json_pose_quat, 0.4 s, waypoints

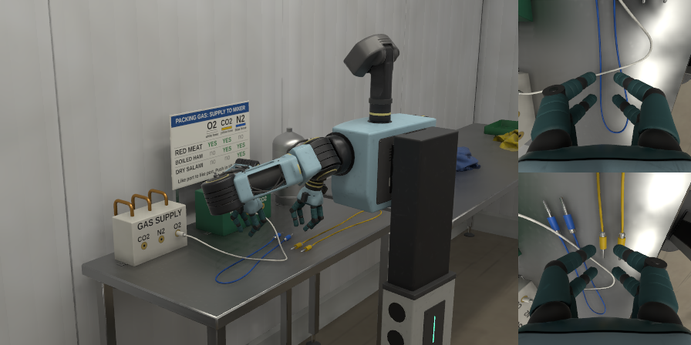R 374 -36 90, 19 10 -98, -96 -17 -21, 22, tips 19 -19 131, 19 19 131, -19 19 131, -19 -19 131. L 411 182 121, 22 -23 -95, -96 -21 -17, 22, tips 18 19 131, 19 -19 131, -19 -20 131, -19 20 131. Base. Camera -1052 1505 829, 71 -66 -26, -68 -73 -1
{"right": {"position": [0.374, -0.036, 0.090], "rotation": [0.102, -0.763, 0.637, -0.040], "gripper": 0.022, "thumb": [0.019, -0.019, 0.131], "index": [0.019, 0.019, 0.131], "middle": [-0.019, 0.019, 0.131], "ring": [-0.019, -0.019, 0.131]}, "left": {"position": [0.411, 0.182, 0.121], "rotation": [0.019, 0.761, -0.628, 0.161], "gripper": 0.022, "thumb": [0.018, 0.019, 0.131], "index": [0.019, -0.019, 0.131], "middle": [-0.019, -0.020, 0.131], "ring": [-0.019, 0.020, 0.131]}, "base": [0.000, 0.000, 0.000]}

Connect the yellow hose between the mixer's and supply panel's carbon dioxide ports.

{"right": {"position": [0.398, -0.062, 0.027], "rotation": [0.003, -0.763, 0.646, -0.001], "index": [0.019, 0.020, 0.131]}, "left": {"thumb": [0.018, 0.020, 0.131]}}
